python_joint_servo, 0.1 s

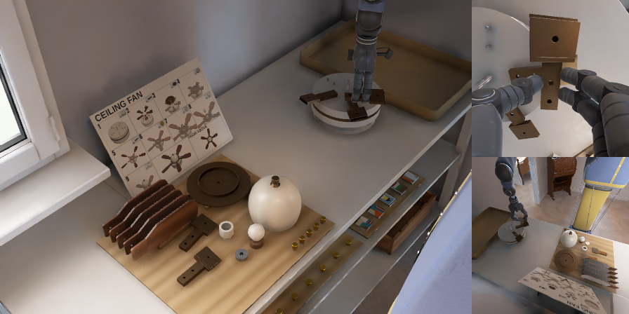R joints 103 65 -123 92 -69 6 -13, 713 -615 976, -1 2 -100, -62 78 2, 21, tips 0 -22 176, 15 22 177, -15 22 177. Torso joints 849. Base. Camera -21 677 1996, 53 -53 -66, -72 -69 -3
arm.servo_j([1.791, 1.140, -2.145, 1.598, -1.199, 0.097, -0.223])
arm.gripper.move(0.021)
arm.move_thumb(0.000, -0.022, 0.176)
arm.move_index(0.015, 0.022, 0.177)
arm.move_middle(-0.015, 0.022, 0.177)
torso.move(0.849)
base.move(0.000, 0.000, 0.000)

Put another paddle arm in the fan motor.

arm.servo_j([1.789, 1.154, -2.167, 1.487, -1.188, 0.123, -0.262])
arm.gripper.move(0.006)
arm.move_thumb(0.000, -0.008, 0.171)
arm.move_index(0.015, 0.011, 0.174)
arm.move_middle(-0.015, 0.011, 0.174)
